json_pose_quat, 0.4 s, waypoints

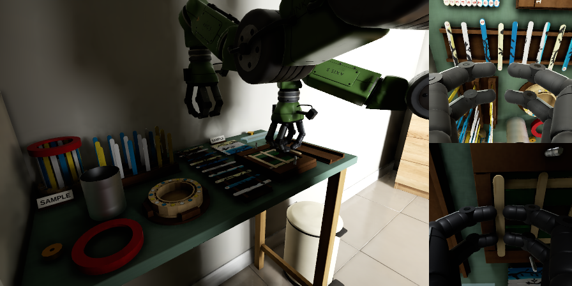R 402 -71 33, -1 0 -100, -2 100 0, 6, tips 18 -11 130, 18 11 131, -18 11 130, -18 -11 130. L 517 143 147, 0 0 -100, -100 -2 0, 12, tips 18 15 131, 18 -13 130, -18 -13 130, -18 13 130. Base. Camera -18 440 280, 81 -50 -33, -54 -84 -4
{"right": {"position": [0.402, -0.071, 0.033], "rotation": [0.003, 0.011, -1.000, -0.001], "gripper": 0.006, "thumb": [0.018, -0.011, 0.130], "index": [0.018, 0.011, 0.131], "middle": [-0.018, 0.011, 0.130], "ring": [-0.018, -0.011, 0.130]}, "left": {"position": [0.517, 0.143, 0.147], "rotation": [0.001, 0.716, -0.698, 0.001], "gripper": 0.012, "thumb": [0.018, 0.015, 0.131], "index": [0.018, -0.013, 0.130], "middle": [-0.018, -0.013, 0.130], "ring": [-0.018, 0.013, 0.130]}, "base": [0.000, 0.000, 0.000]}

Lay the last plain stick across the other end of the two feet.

{"right": {"position": [0.402, -0.071, 0.022], "rotation": [0.002, 0.011, -1.000, -0.002], "gripper": 0.004, "index": [0.018, 0.011, 0.130]}, "left": {"gripper": 0.013, "thumb": [0.018, 0.014, 0.130], "index": [0.018, -0.015, 0.131], "middle": [-0.018, -0.015, 0.131], "ring": [-0.018, 0.015, 0.131]}}
